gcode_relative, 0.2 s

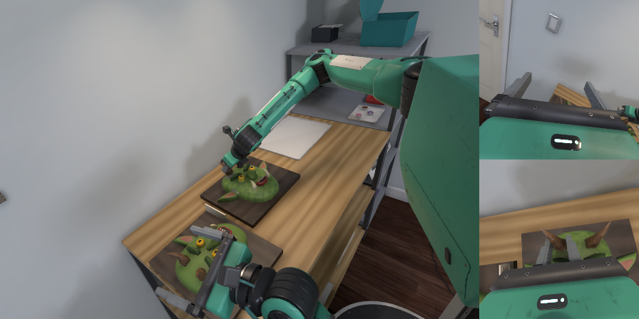R 622 -431 100, 53 -30 -79, -49 -87 0, 28. L 576 93 284, 95 -30 -7, -27 -93 23, 110. Base. Camera 374 339 688, 20 -80 -57, -98 -16 -13

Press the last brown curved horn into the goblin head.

T1 G91 G1 X-0.8 Y1.0 Z-5.1 A0.0 B0.0 C0.0 S0.2
